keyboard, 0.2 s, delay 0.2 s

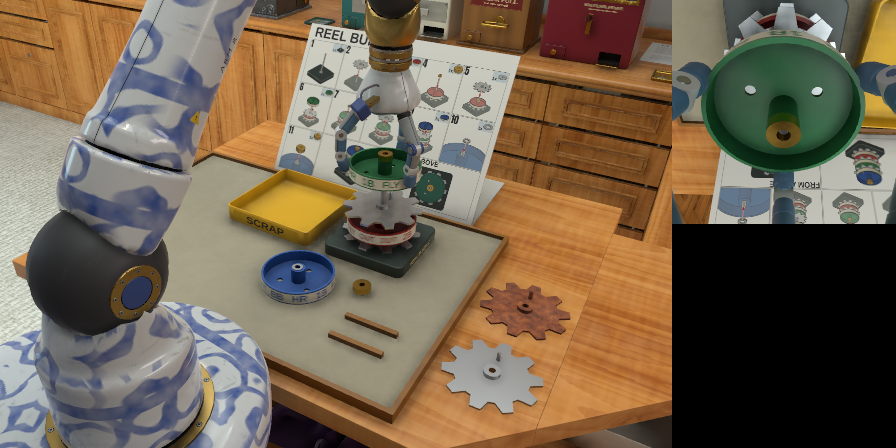R 78 412 845, 0 100 0, -52 0 85, 104, tips 0 -61 147, 52 29 147, -52 30 147. Base. Camera 572, 0 53 85, 100 -1 0

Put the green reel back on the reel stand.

> f17 x15
